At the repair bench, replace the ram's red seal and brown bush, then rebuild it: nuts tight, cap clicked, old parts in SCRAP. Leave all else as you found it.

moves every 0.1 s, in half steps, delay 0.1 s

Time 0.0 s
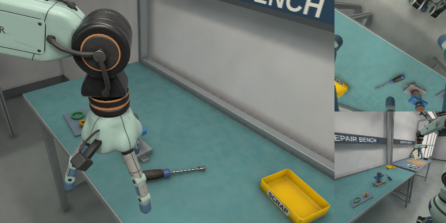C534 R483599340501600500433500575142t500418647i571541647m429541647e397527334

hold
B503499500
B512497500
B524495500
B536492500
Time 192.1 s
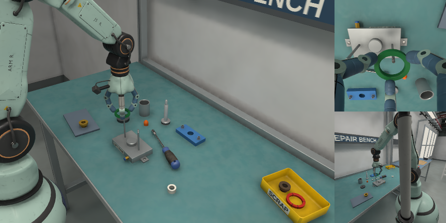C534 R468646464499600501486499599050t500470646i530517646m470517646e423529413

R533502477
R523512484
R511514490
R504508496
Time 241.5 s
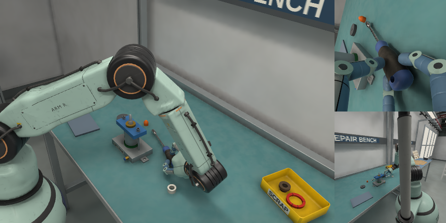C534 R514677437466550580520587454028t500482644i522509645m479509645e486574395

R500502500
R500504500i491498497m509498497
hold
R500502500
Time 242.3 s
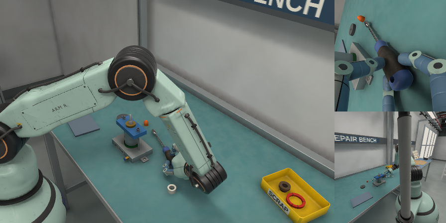C534 R514678437466550580520587454027t500482644i522509645m478508645e486575395

hold
R500494500
R498482501
R499468503
R499458503
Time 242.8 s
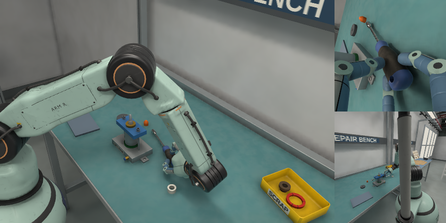C534 R514675438466550580520587454027t500482644i522509645m478508645e485574395

R496448506
R495442509
R494440514
R493444517t500499500
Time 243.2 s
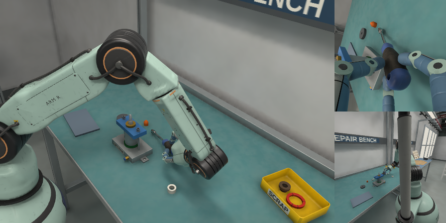C534 R513665439466550580520586454027t500482644i522509645m478508645e481566396

R492448520
R491458518
R495476512t500501500
Ri490498497m510498497
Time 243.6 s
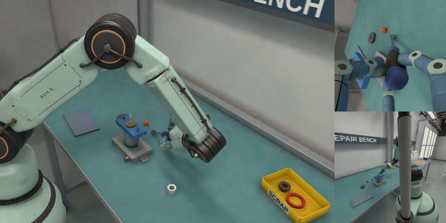C534 R511654443466550580520586454028t500482644i522509645m478508645e475558399

hold
hold
Rt500498503i500504501m499505501
Rt500499501i493500498m506500498
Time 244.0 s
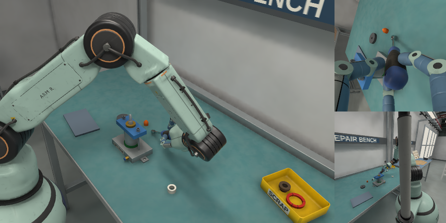C534 R511654443466550580520587454027t500483644i522509646m478508646e474558399

Rt500506497i484494493m516494493
Rt500515492i475487486m525487486
Rt500514492i474487485m527488485
Rt500510495
